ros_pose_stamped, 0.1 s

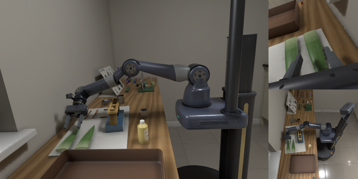R 726 205 885, -2 83 -55, 100 3 0, 58. Base. Camera 311 913 1233, 11 -97 -24, -99 -10 -8
pose: {position: {x: 0.7259, y: 0.2048, z: 0.8854}, orientation: {x: -0.615, y: -0.630, z: -0.329, w: 0.340}}
gripper: {position: 0.0581}
base: {forward: 0.0000, left: 0.0000, turn_left: 0.000}

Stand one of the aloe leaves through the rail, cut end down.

pose: {position: {x: 0.7310, y: 0.2088, z: 0.8693}, orientation: {x: -0.616, y: -0.627, z: -0.334, w: 0.340}}
base: {forward: -0.0001, left: 0.0001, turn_left: 0.000}
